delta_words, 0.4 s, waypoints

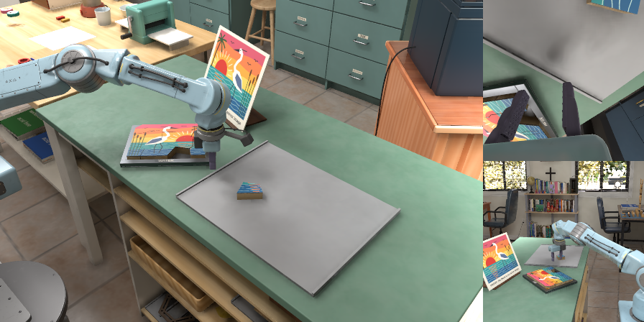R -80 693 939, 0 100 0, 4 0 -100, 50. Base. Camera 754, 0 59 81, 100 1 0

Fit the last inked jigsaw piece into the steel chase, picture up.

R right 0 tipright 1 B499473500
